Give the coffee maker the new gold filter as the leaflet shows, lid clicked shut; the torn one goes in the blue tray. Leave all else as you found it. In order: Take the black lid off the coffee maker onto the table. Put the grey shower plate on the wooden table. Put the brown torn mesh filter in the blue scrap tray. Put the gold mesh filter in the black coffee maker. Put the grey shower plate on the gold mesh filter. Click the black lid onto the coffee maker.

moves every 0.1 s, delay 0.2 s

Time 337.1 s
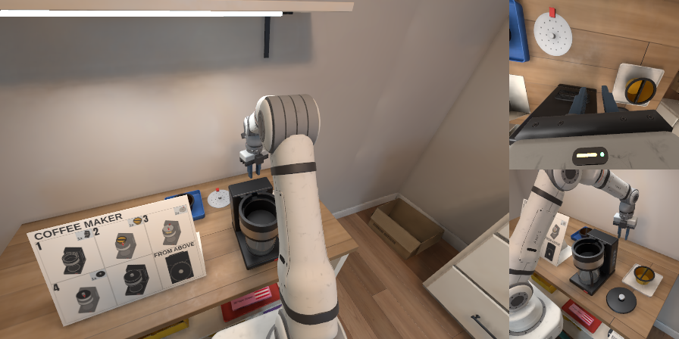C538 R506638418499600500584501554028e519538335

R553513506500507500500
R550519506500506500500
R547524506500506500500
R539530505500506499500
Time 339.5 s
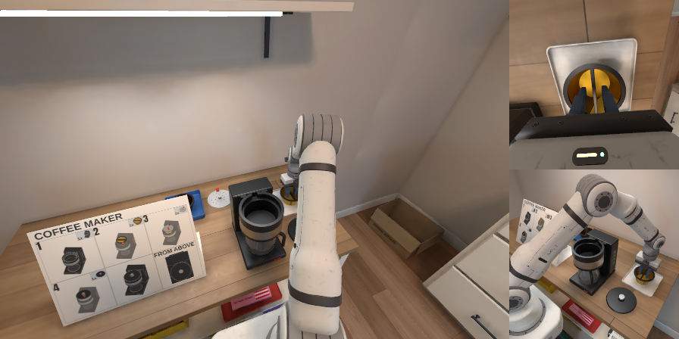C538 R545672422500600501594500534025e536553351

hold
hold
hold
R500498500
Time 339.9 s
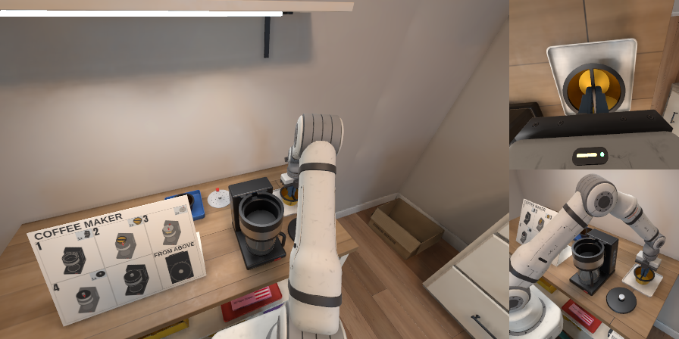C538 R545672422500600500594500534005e536553351

R500491500
R500481500500498500500
R500467499500491500500
R499456498500485500500
R498448496500482500500
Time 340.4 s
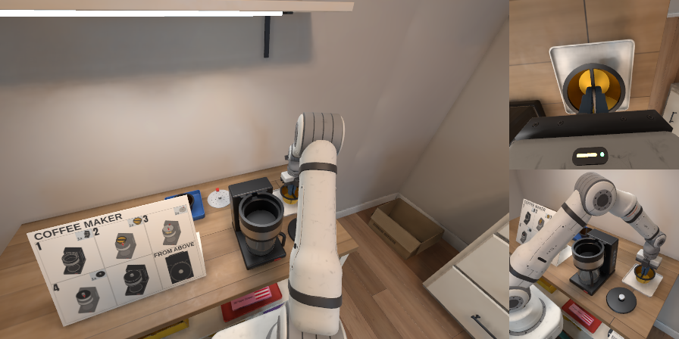C538 R545667422500600500593500536005e535549347

R496445494500481500500
R494444490499480500500
R492445487499480500500
R490447483500481500500
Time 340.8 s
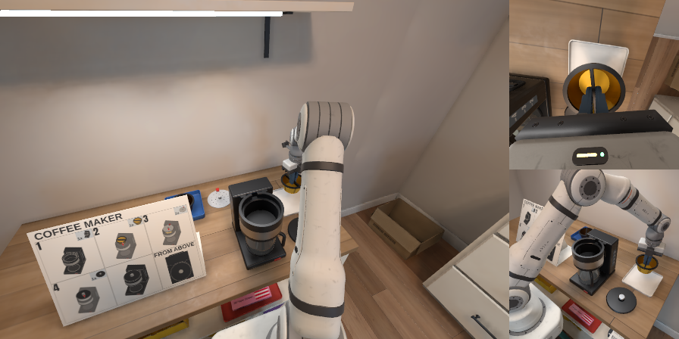C538 R544644420500600501580500560005e533539337

R487449479500481500500
R484453474500481500500
R481456470499481500500
R478462465499481500500
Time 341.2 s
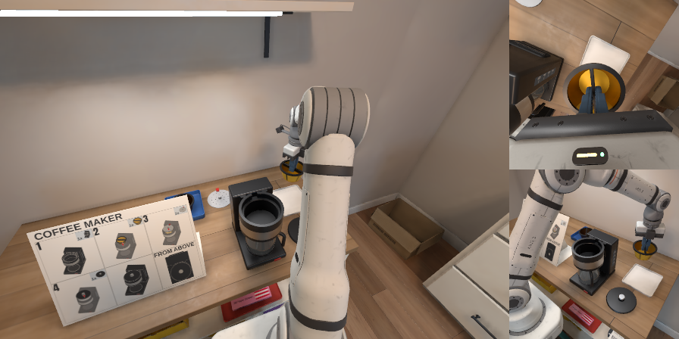C538 R539622412500600501560499580005e530529322

R475467461500481500500
R473474457500481500500
R472479455499481500500
R471486454499481501500
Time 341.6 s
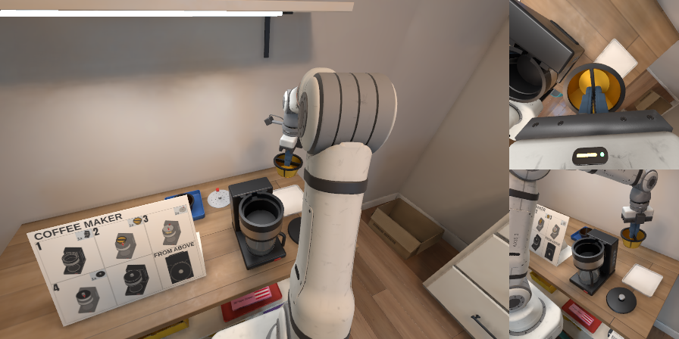C538 R529607397500600501535499594005e526521304

R471491453499481501500
R470496452500481500500
R471501453500481500500
R475510459499481501500
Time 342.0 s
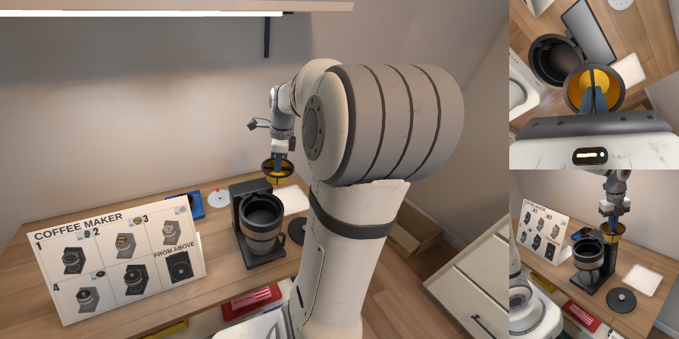C538 R517601377500600500507500600005e525517285

R480517468499482501500
R487521481499482500500
R494520491500482500500
R498513497500489500500
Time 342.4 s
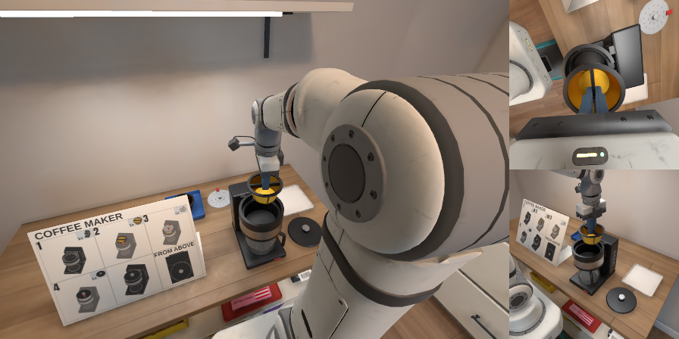C538 R507606362500600500480500598005e526517275

R500505500500496500500
R500500500
hold
hold
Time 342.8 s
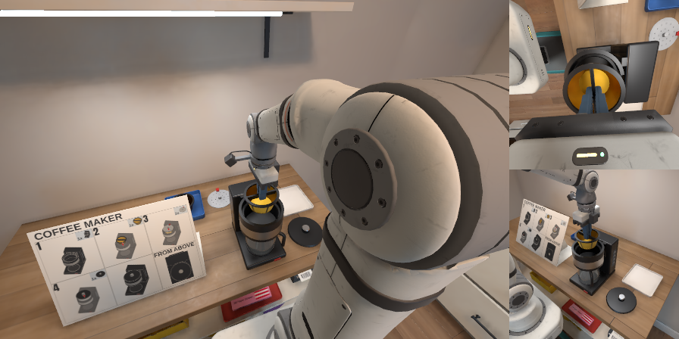C538 R506610360500600500466500594005e526517276

R500508500
R500517500
R501528500
R501534500
R500534500
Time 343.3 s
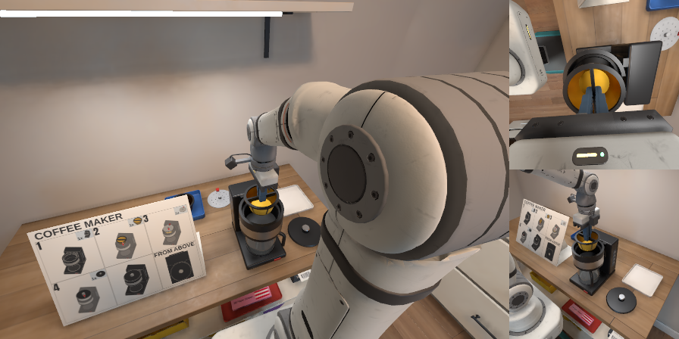C538 R506615360500600500466500594005e525517278

R500529500
R500522500
R500516500
R500511500
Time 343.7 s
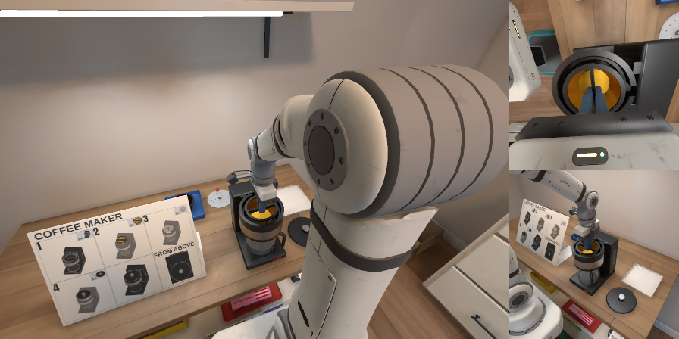C538 R506629360500600500466500594005e523517285

R500508500
R500504500
hold
hold
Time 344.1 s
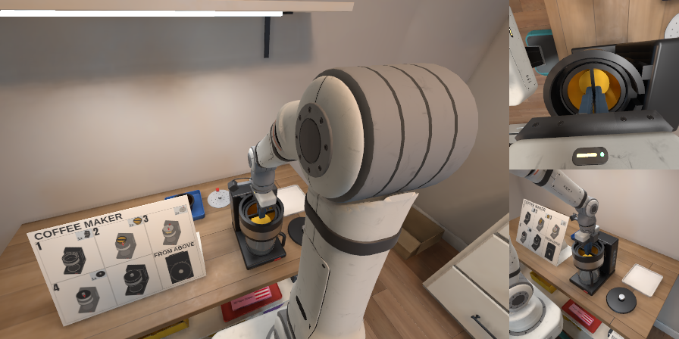C538 R506633360500600500466500594005e523518288

R500500500
hold
hold
hold
R500500500500500500514
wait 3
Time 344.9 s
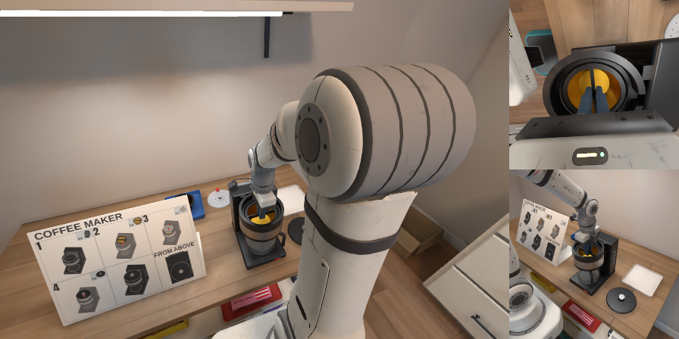C538 R506633360500600500466500594016e523518288

R500497500
R500489500
R500479500500501500500
R500468500500503500500
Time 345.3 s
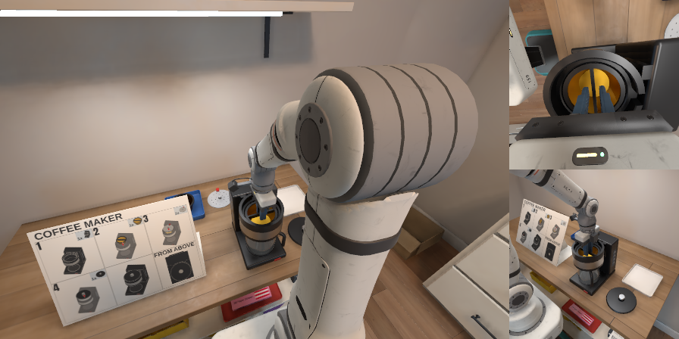C538 R506631360500600500466500594019e523518286

R497463504500507500515
R491466511500512500500
R484475521500517500500
R476485532499519500500
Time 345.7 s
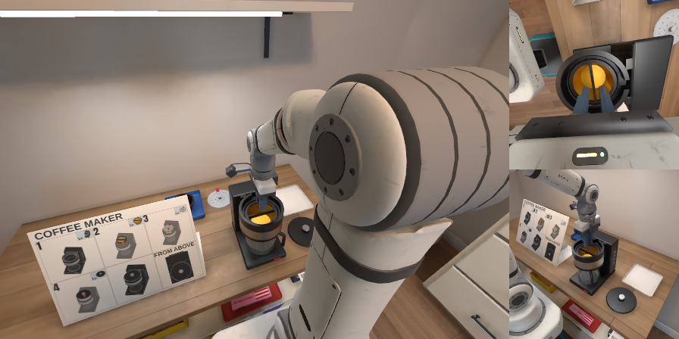C538 R505617363500600501476499597024e524517281

R470492540499519500500
R467498545500518500500
R466502545501519500500
R466506544500519501500
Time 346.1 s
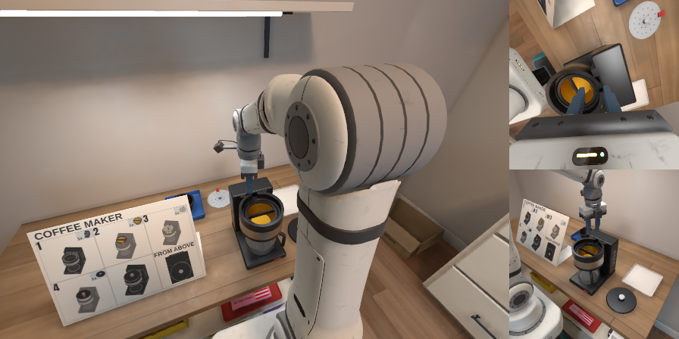C538 R493613378500600500504500600034e519519295

R467510544500519501500
R468514544501518500500
R468517543501518500500
R469522541501519501500
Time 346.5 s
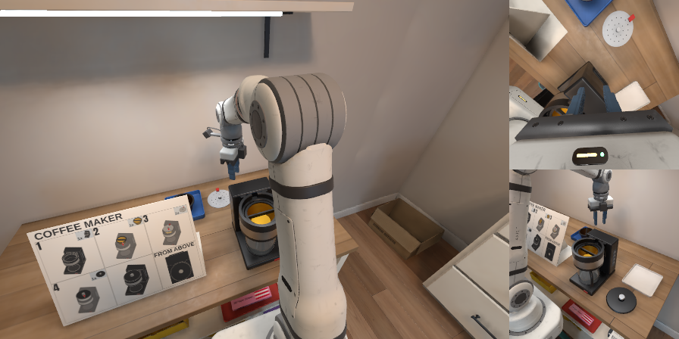C538 R479617397500600500531500595034e510527314

R471528539501519501500
R474534536501519500500
R476539532500519500500
R479544527500519500500
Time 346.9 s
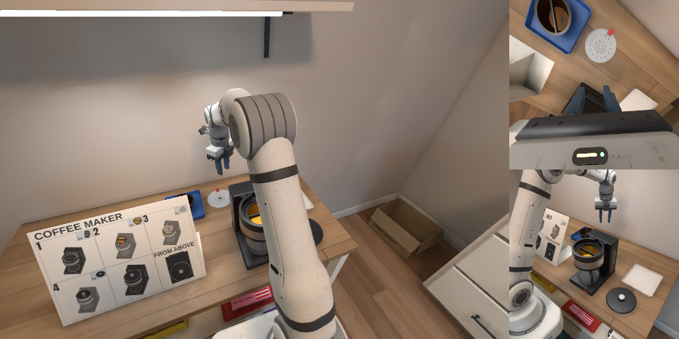C538 R466628413500600500556500583034e501539332

R484548523501519500500
R488551518501518501500
R491552513501518501500
R494551508501519500500
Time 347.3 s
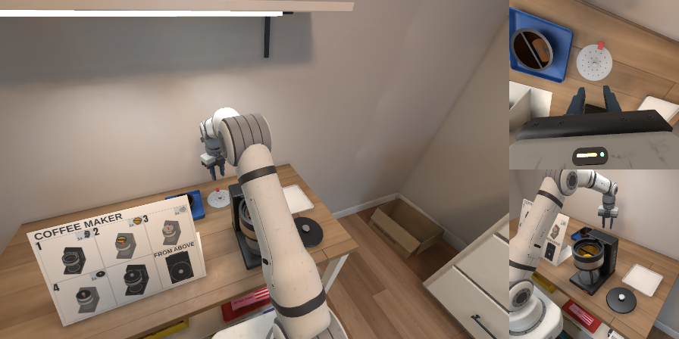C538 R459648423500600500577500564034e494553344

R496545504501519500500
R498534502501519500500
R500522501500516500500
R500510500
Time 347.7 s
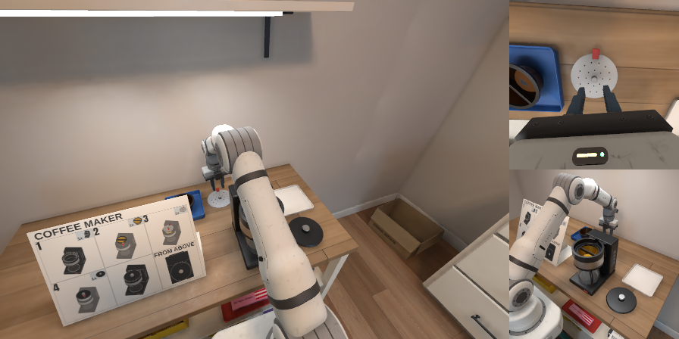C538 R457667425500600500592500540034e491563351

hold
hold
hold
hold
R501505500
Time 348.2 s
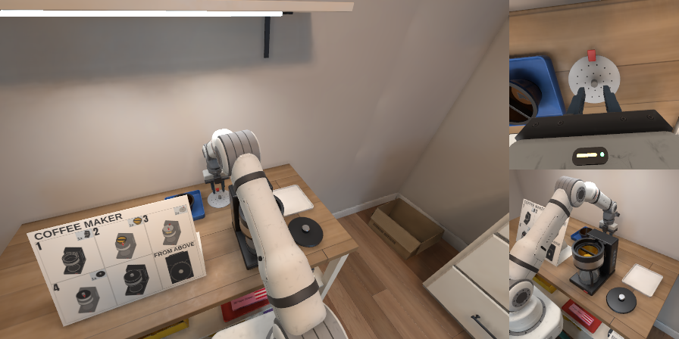C538 R457670425500600500594500534034e490564352

R501511499
R500518499500501500500
R500520500
R500518500
R500513500
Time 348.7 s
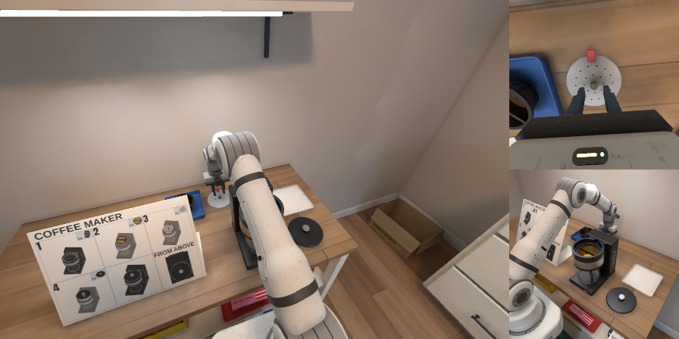C538 R457675425500600500594500533034e490567353

R500507500
hold
hold
R500499500500500500466
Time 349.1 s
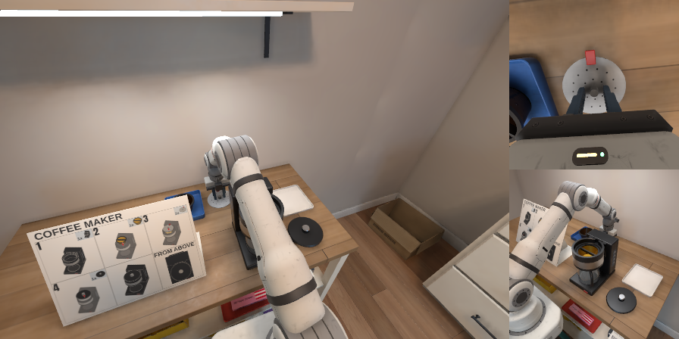C538 R457680425500600500594500533034e489570354

hold
hold
R500500499
hold
hold
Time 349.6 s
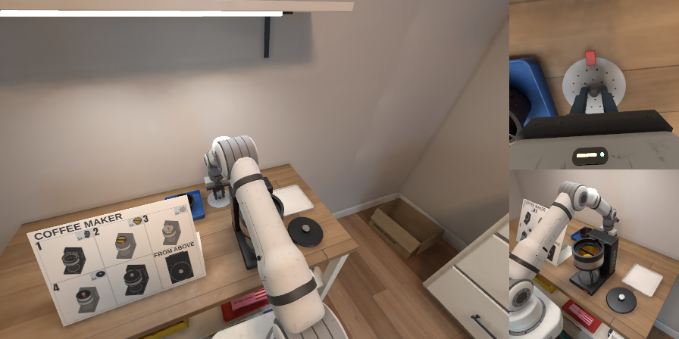C538 R457680425500600500594500533017e489570354

R500499500
R500492500
R500482500
R501468499
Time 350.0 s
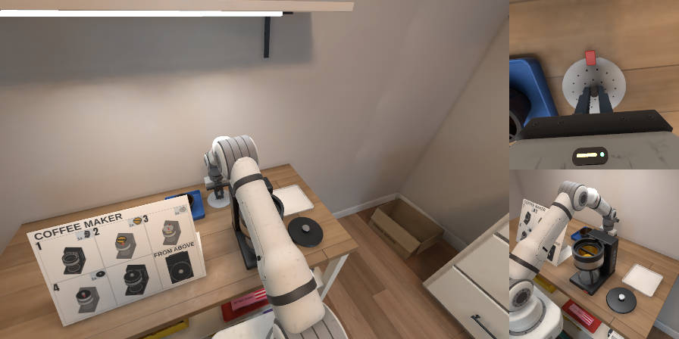C538 R457680425500600500594500533015e489569354

R501457499
R502449498
R503446496
R505445493
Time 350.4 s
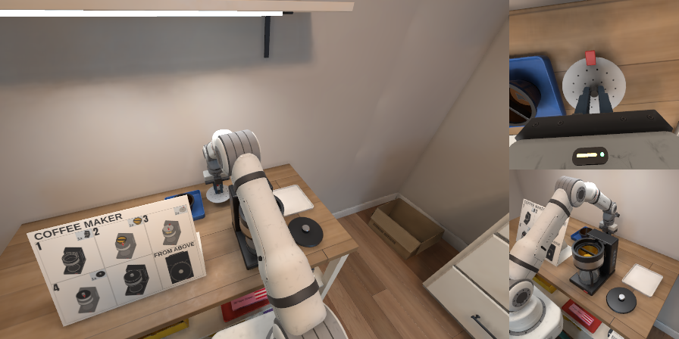C538 R457665425500600500594500533015e492560349

R506445491
R509446488
R511448485500500500500
R515451481
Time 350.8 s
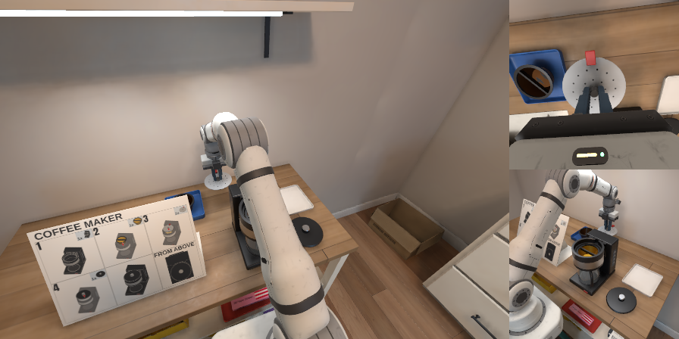C538 R459642422500600500594500533015e496549341

R518454476
R522459471
R526465466
R529474461
